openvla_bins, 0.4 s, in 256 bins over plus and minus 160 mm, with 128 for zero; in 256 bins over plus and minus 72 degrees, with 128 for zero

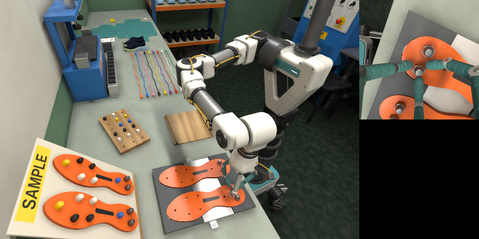R 188 240 711, -2 74 67, -98 10 -14, 23, tips 0 -18 199, 15 9 199, -16 9 200. Base. Camera 1529, 2 -74 -67

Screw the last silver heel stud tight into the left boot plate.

128 127 128 128 128 128 0 128 132 128 123 125 127 133 125 127 128 128 128
